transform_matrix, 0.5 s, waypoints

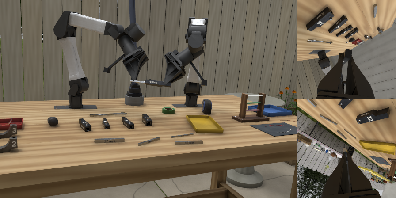R 303 -75 181, 69 31 -66, -71 48 -52, 5. L 393 40 179, -6 -79 -61, 71 -47 53, 12. Camera 1465 -336 360, -94 27 -21, 26 96 5
right matrix: -0.152 -0.710 0.688 0.303 -0.821 0.478 0.312 -0.075 -0.550 -0.517 -0.655 0.181; gripper: 0.005
left matrix: 0.704 0.707 -0.059 0.393 0.404 -0.468 -0.786 0.040 -0.584 0.530 -0.615 0.179; gripper: 0.012

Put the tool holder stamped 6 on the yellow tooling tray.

right matrix: -0.153 -0.710 0.688 0.317 -0.822 0.478 0.310 -0.055 -0.549 -0.518 -0.656 0.181; gripper: 0.000
left matrix: 0.706 0.705 -0.059 0.393 0.403 -0.470 -0.785 0.040 -0.582 0.531 -0.616 0.179; gripper: 0.002
